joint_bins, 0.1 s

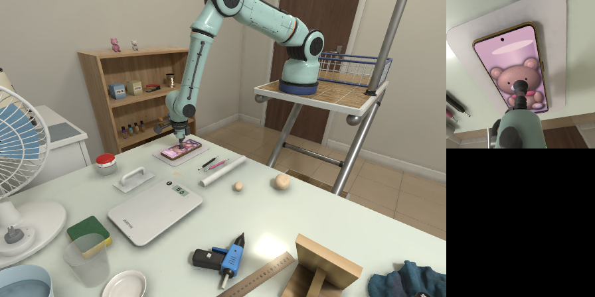R joints 22 65 1 97 -3 18 -17, 746 -326 16, 0 0 -100, -4 -100 0, 40. Camera 1268 334 471, -68 -56 -48, -64 77 2

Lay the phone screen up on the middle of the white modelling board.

128 126 128 129 128 129 128 255
